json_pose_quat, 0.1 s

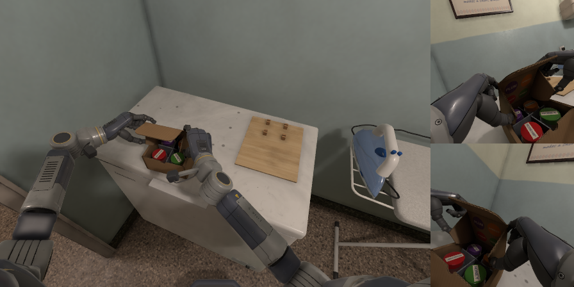R 560 103 148, 61 44 -66, 74 -2 67, 40, tips 16 9 124, 15 84 126, 7 44 74, -10 40 66, -21 39 59. L 597 236 153, 27 -69 -68, -65 40 -65, 39, tips 15 -10 125, 15 -84 125, 6 -43 74, -10 -40 66, -21 -39 60. Base. Head 0 49. Camera 111 2 658, 65 0 -76, 0 -100 0
{"right": {"position": [0.560, 0.103, 0.148], "rotation": [0.097, 0.590, 0.693, 0.403], "gripper": 0.040, "thumb": [0.016, 0.009, 0.124], "index": [0.015, 0.084, 0.126], "middle": [0.007, 0.044, 0.074], "ring": [-0.010, 0.040, 0.066], "little": [-0.021, 0.039, 0.059]}, "left": {"position": [0.597, 0.236, 0.153], "rotation": [0.022, 0.376, -0.835, 0.401], "gripper": 0.039, "thumb": [0.015, -0.010, 0.125], "index": [0.015, -0.084, 0.125], "middle": [0.006, -0.043, 0.074], "ring": [-0.010, -0.040, 0.066], "little": [-0.021, -0.039, 0.060]}, "base": [0.000, 0.000, 0.000], "head": [0.001, 0.863]}

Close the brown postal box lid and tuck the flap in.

{"right": {"position": [0.551, 0.098, 0.146], "rotation": [0.130, 0.574, 0.700, 0.404], "gripper": 0.041, "thumb": [0.017, 0.008, 0.124]}, "left": {"position": [0.591, 0.239, 0.138], "rotation": [0.005, 0.338, -0.833, 0.439], "gripper": 0.040, "thumb": [0.017, -0.009, 0.124], "index": [0.016, -0.085, 0.126], "middle": [0.007, -0.043, 0.074], "little": [-0.021, -0.039, 0.059]}, "head": [0.002, 0.861]}
